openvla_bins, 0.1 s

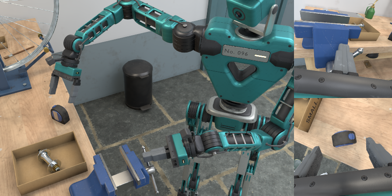R -334 -10 1171, -27 94 19, -85 -33 41, 94. L 0 187 945, -97 23 0, -15 -63 76, 0. Camera 841, -1 -77 -64

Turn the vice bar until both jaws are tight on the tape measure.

125 134 129 137 129 124 255 128 128 128 128 128 128 3
